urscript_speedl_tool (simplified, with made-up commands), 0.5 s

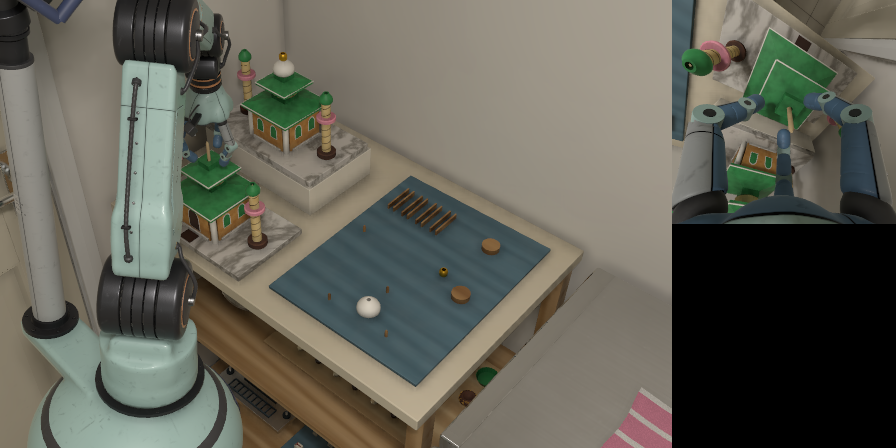R -237 993 1291, -3 100 0, -74 -2 68, 51, tips 0 -33 146, 30 17 147, -28 16 147. Base. Camera 1180, 0 67 74, 100 0 0

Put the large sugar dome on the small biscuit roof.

speedl(in_tool([-0.008, -0.212, -0.007, 0.01, 0.00, 0.06]), a=5)
rq_move(141)
set_thumb([0.000, 0.000, 0.000])
set_index([-0.002, -0.001, 0.002])
set_middle([0.001, -0.001, 0.002])
set_base([0.000, 0.000, 0.000])
